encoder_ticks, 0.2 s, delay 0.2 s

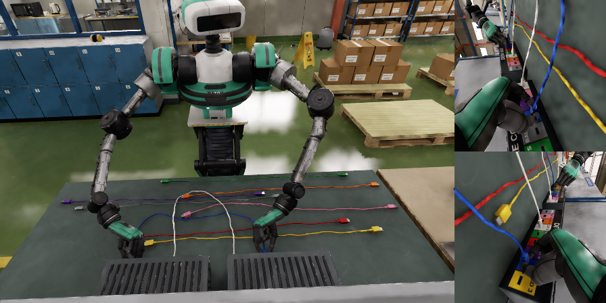R joints 50 43 -59 54 122 -41 -136, 634 -285 48, 70 2 -71, -4 100 -2, 3, tips 19 35 123, 15 61 125, 6 46 63, -10 44 56, -22 42 51. L joints 79 40 -119 73 44 12 -22, 612 150 45, 77 -3 -64, 3 100 -1, 4, tips 16 -34 124, 16 -62 125, 7 -45 62, -10 -43 56, -22 -42 51. Torso joints 336. Base. Camera 1079 38 795, -81 0 -59, 2 100 -3
2616,2533,1372,2659,3434,1579,504,3,19,35,123,15,61,125,6,46,63,-10,44,56,-22,42,51,2944,2499,693,2882,2545,2183,1795,4,16,-34,124,16,-62,125,7,-45,62,-10,-43,56,-22,-42,51,336,0,0,2048

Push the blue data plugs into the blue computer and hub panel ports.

2616,2527,1376,2652,3436,1580,498,0,18,53,116,19,41,117,6,46,63,-10,44,56,-21,41,51,2955,2478,667,2853,2528,2206,1804,0,16,-41,121,17,-55,123,7,-45,62,-10,-42,56,-21,-41,51,336,0,0,2048
